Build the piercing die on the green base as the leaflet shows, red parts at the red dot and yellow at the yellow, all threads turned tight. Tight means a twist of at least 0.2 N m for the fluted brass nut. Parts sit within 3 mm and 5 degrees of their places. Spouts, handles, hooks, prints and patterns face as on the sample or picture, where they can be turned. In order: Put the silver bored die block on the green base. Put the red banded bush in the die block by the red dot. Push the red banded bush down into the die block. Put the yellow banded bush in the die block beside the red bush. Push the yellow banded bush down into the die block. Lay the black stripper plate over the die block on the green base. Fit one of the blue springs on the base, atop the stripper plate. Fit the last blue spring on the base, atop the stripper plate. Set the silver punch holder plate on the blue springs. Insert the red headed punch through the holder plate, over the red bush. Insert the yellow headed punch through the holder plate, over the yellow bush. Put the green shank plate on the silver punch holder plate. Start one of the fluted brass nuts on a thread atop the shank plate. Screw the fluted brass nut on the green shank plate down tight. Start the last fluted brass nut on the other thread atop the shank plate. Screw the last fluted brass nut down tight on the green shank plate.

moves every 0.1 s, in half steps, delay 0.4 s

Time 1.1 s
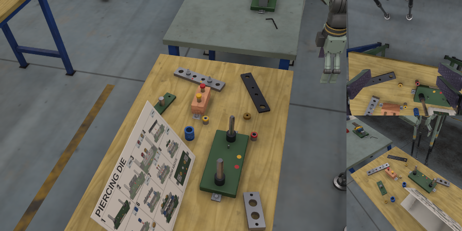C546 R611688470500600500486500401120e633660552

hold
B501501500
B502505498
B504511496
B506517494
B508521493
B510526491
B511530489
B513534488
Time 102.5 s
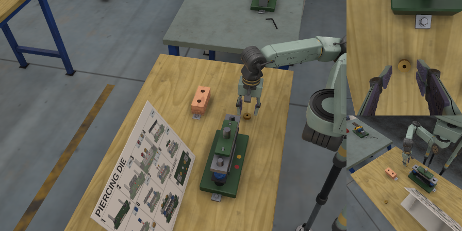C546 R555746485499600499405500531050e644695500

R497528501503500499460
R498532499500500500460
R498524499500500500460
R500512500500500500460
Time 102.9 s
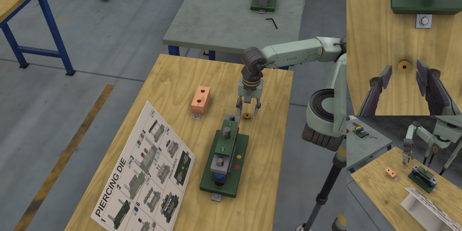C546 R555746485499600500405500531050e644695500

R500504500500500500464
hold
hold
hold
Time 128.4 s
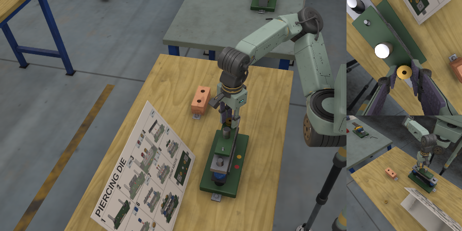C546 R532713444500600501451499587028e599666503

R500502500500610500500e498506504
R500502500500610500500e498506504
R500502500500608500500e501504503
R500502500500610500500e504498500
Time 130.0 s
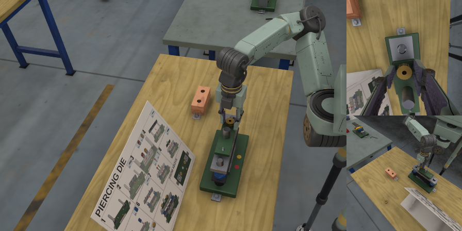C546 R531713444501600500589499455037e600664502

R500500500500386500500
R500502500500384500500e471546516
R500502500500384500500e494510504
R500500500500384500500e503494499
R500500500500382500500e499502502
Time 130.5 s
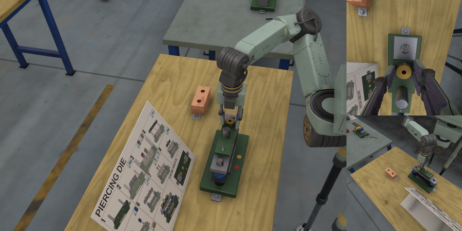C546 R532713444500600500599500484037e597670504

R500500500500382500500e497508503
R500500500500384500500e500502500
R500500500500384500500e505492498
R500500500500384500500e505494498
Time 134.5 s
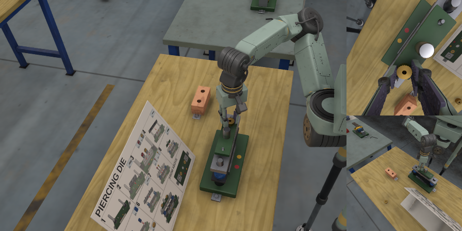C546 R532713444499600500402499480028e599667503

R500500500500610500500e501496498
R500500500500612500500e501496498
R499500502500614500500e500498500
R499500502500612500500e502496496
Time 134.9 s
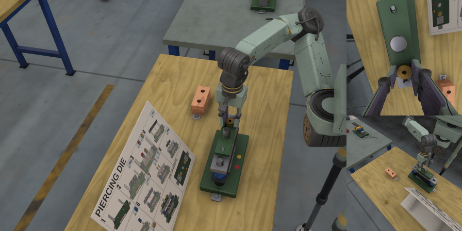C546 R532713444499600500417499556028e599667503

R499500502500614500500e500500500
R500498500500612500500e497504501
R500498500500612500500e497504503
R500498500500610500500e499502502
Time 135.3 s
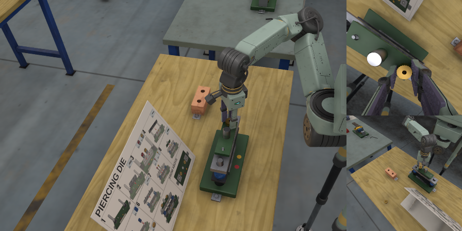C546 R532713444500600500481500598028e599666503

R500498500500612500500e503494497
R499498502500616500500e506492496
R499498502500614500500e503494497
R499498502500612500500e512480492
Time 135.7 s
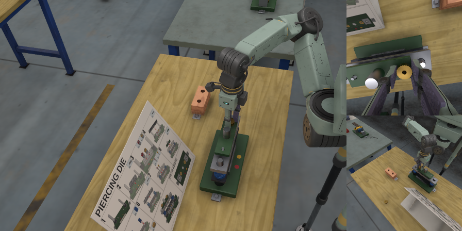C546 R532713444500600500557500582028e599666503

R499498502500576500500
R500498500500538500500
hold
hold
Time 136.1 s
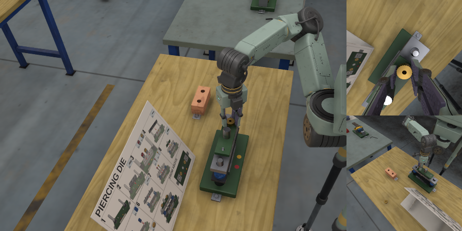C546 R532713444500600500598500521028e599666503

R499498497500506500510
R499498497500504500509
hold
hold
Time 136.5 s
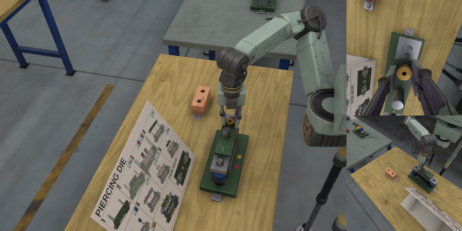C546 R532713444500600500599500489028e601663501

R502498501
R502482501
R497464503
R476454509500492500500
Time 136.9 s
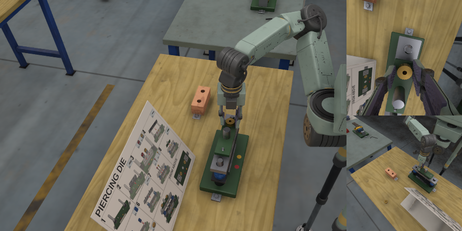C546 R531713444500600500599500488038e600663501

R454454521500480500513
R426472533500458500500e436520507
R406492544500438500500
R396516548500426500500
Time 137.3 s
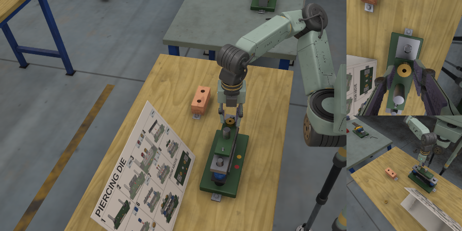C546 R531710444500600500599500487037e601661500

R395530550502420501500
R399540545501420503500
R399546545501420503500e435534493
R401554546501420503500e441528489
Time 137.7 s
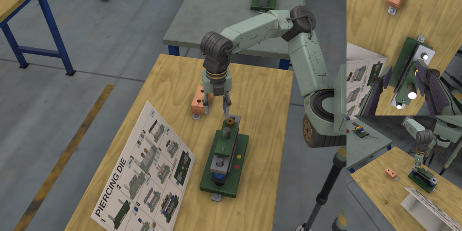C546 R518703451501600500599499514051e589664501

R403556547501418503500e439536489
R407560542501418503500e446524485
R404562543501416503500e443520479
R404562543503418503500
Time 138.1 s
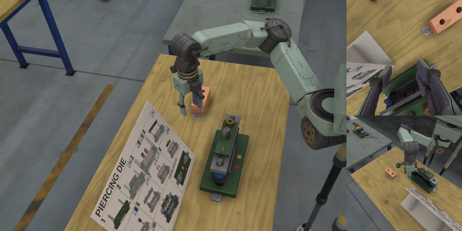C546 R497710460501600499577500564050e573674501

R407564542501420503500
R407568542501420503500
R410566541501422503500
R418562538501434503500
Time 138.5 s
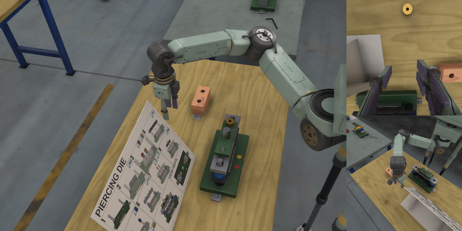C546 R477722469501600500528500596050e561679498

R428560534501450503500
R447550525501472503500
R467536516
R484520506
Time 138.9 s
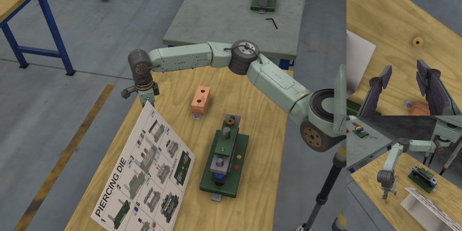C546 R459735478501600500473501596050e546688491

hold
hold
hold
R500514500
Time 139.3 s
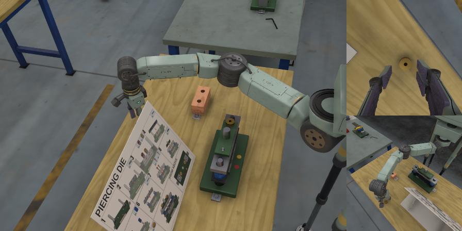C546 R447745483501600499452501588050e537694484

R498526499501500503460
R500530500501500503460
R500522500500500500460
R500514500500500500460
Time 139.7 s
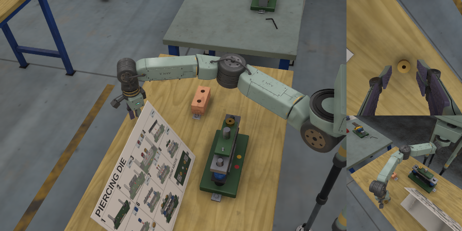C546 R447746483500600500452500588050e537694484

R498506499500500500466
hold
hold
hold
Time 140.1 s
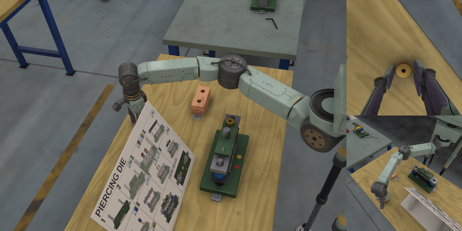C546 R447751484499600500452499588034e537697485

hold
R502486501
R504466502500496500500
R510436507500484500500
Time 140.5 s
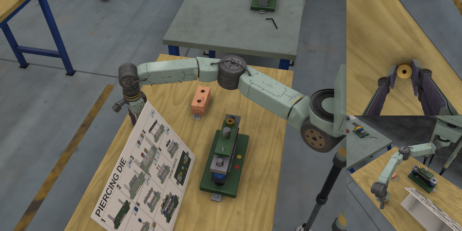C546 R446751484499600500452499588028e537697485

R519416513500468500500
R532408516500448500500
R543410517500432500500
R551414509499424497500
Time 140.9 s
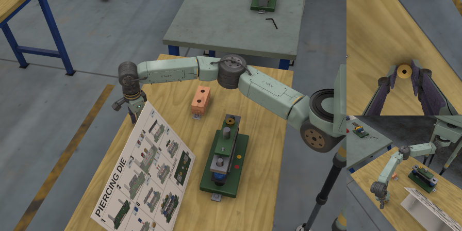C546 R447749484499600500451499587028e538695485

R557420499499424497500
R563426486501422498500
R569430478500420500500e554462526
R567440466499422497500e553458519
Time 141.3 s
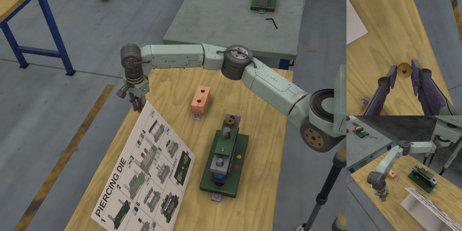C546 R453731487498600500425498566028e543687488

R570446456499422497500e549464517
R568452445499422497500
R566458440499422497500
R564464434499422497500
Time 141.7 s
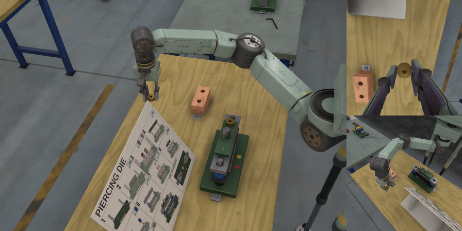C546 R465715485498600500401498516028e553679493

R564468430499420497500e531478505
R563472427499420497500e530474502
R560476424499422497500e517486501
R559482421496422498500e505502502
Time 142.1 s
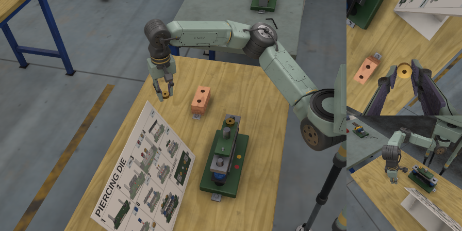C546 R479705474499600500408499462028e562674497

R558488418497422497500e510486498
R558492418499422497500e504484495
R558494414498420499500e491498496
R555500415498420499500
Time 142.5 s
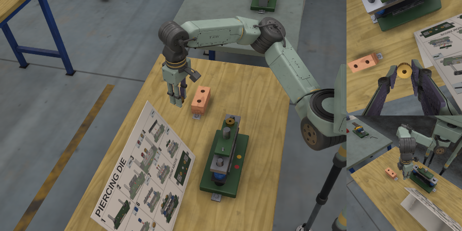C546 R492699460500600500443500418028e568670498

R553506419499422497500
R556512418499422497500
R555520419497424497500
R550528430497432497500e462528492
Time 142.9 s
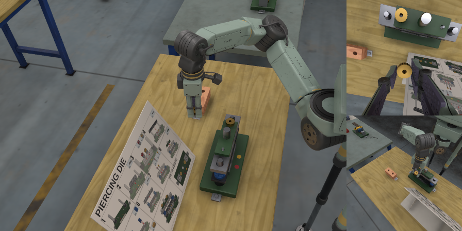C546 R504697443500600501496501400028e568668497

R543536442499444497500e468524493
R530536461498464499500e490508498
R516532479498484499500e510490502
R508520492e516486503
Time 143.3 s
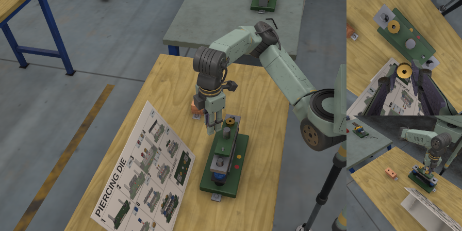C546 R516699427501600501548500412028e561673496

hold
hold
hold
R498508499499500502500
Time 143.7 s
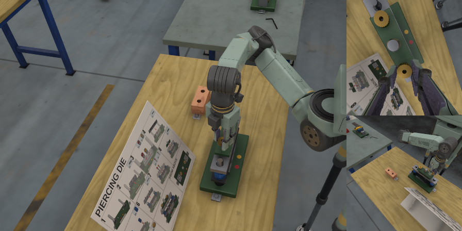C546 R522707418502600501571500430028e558675495

R498514499501500503500
R498516499
R501514498
R501512498
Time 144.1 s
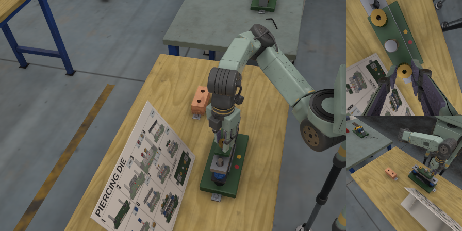C546 R523707418502600501571499430028e559674495

R500510500
R500506500
hold
hold
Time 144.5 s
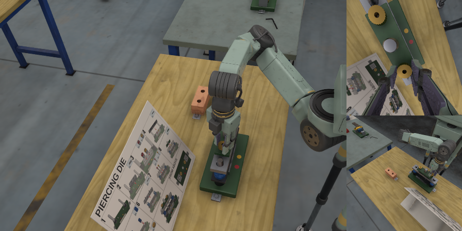C546 R522710418501600501571500430028e559675495

R500504500499544502500
R500502500499590502500e540446498
R500502500502614501500
R500502500502614501500e531456494
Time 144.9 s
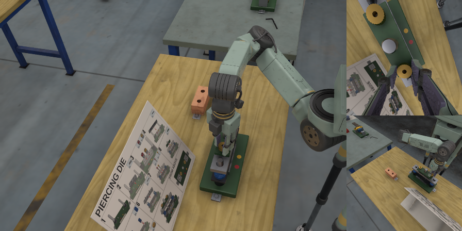C546 R522711418501600501571500430028e559676496

R500502500502612501500e512486499
R500502500502614501500e497506501
R499502497502614501500e497504501
R499502497502614501500e500498500
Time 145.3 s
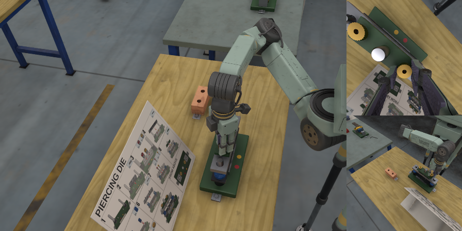C546 R522711418501600500528500404028e565667495

R499502497502616501500e500498500
R499502497501614498500e498500499
R499502497501614498500e501496498
R499502497501614498500e501494498
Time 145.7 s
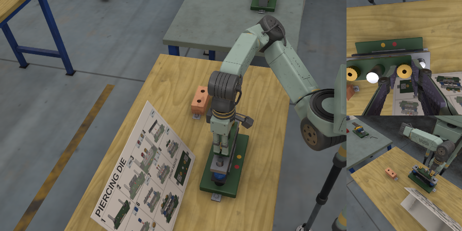C546 R523712418501600499451500413028e566667495

R499502497501614498500e498500499
R499502497501612498500e496500498
R496502498501614498500e499496497
R496502498500614500500e496502500
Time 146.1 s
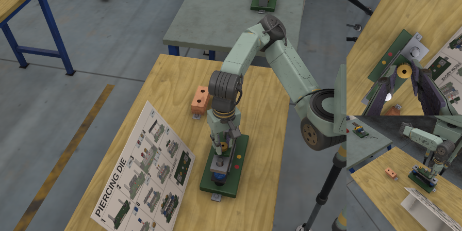C546 R523712418500600499403500476028e567666496

R496502498500614500500e494504499
R496502498500614500500e493506501
R496502498500614500500e496504500
R496502498500614500500e500498500
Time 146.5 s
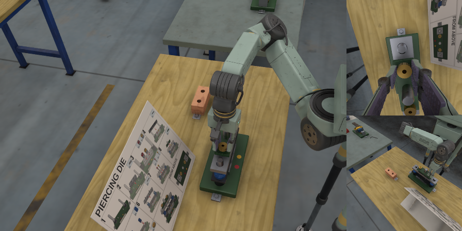C546 R523712418499600499416500554028e568666496

R498502499498612499500e503496499
R498502499500614500500e499500502
R498502499500612500500e496502500
R497502501498614499500e501498498
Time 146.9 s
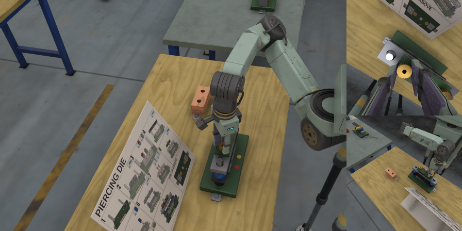C546 R523712418499600500481500598028e567666495

R497502501500614500500e503496499
R497502501499612502500e500502500
R498502499499614502500e511484496
R498502499500608500510e518472493
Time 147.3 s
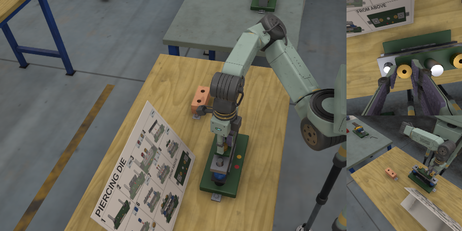C546 R523712418499600501558500582028e567665495

R498502499500570500509
R499500502499528502500
Re501504503
hold
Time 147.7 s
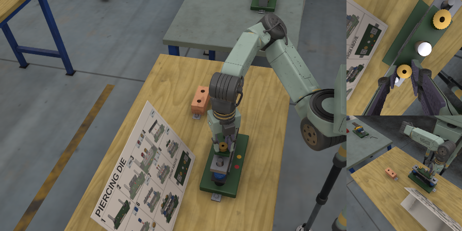C546 R523712418500600501599500516028e568664494

R501500498500500500500
hold
R500500500
hold
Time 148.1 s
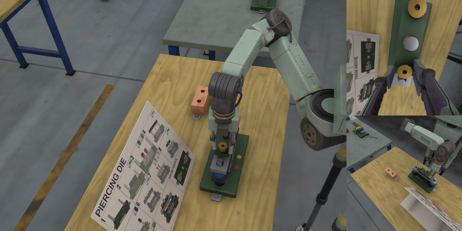C546 R522712418500600501599500484037e570661494

R500500500500492500500
R500500500500454500500
R500500500500412500500
R498502499500388500500e451570511
